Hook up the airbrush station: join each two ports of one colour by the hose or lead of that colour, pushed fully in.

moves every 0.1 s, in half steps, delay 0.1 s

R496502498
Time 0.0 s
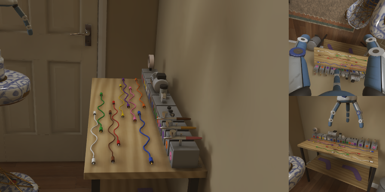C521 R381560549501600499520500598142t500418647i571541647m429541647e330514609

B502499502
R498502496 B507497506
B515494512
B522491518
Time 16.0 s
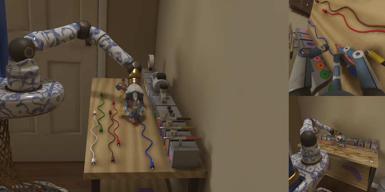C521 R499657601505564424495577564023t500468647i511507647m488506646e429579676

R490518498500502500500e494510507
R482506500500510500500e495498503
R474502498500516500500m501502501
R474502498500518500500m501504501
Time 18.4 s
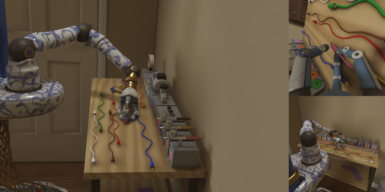C521 R490662604494564424505577564020t500468647i509505647m490506646e428583678

Ri491501497
R500504498
hold
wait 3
R500488498
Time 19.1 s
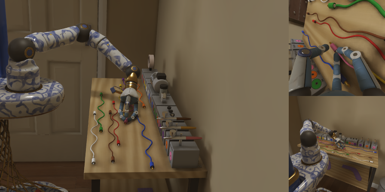C521 R491662604494564424505577564018t500468647i509504648m492504647e428583678

R500470498
R500464498
R500470500
R500484500
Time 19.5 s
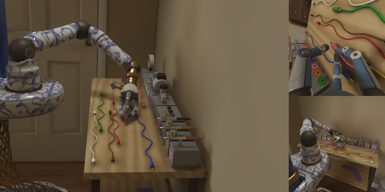C521 R491656604494565424505576564019t500468647i510505648m492505647e427579677

hold
hold
hold
R503484484496494501500e493494505
R507468467494486501500e489484506
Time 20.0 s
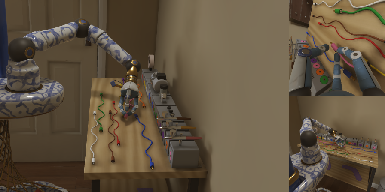C521 R491655604494564424505576564019t500468647i510505648m492505647e427578677

R510470455492478500500
R511480447492470500500
R511490441492464498500
R509496437494462499500
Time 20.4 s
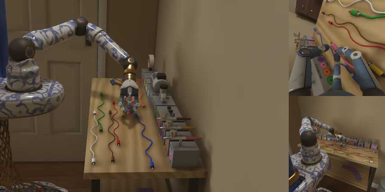C521 R493648595506560420495580560019t500468647i510505648m492505647e425575678

R510500435498462500500
R512504433500462500500
R512506435500462500500
R510506435500462498500
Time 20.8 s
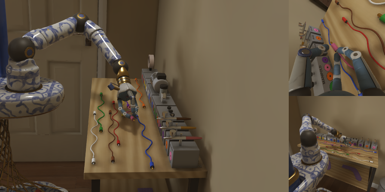C521 R496647581528558424479581554019t500468647i510505648m492505647e426570675

R510506433500462498500
R512506433500462498500
R512506433500462500500e545466422
R512504433502460500500e546464408
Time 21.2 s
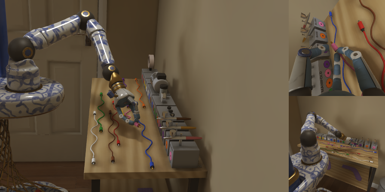C521 R499648566548558434466582546019t500468647i510505648m492505647e434566665

R512504433502462498500e545476403
R513506431502462498500
R513506431500462498500
R513504431500462498500
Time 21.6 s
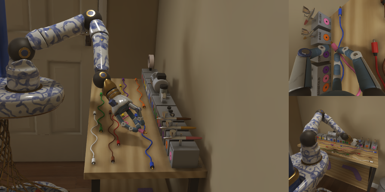C521 R503649550566558452453582533019t500468647i510505648m492505647e447563640

R515504430502460498500
R515504428502460498500
R513504429500462498500
R513504429500462500500
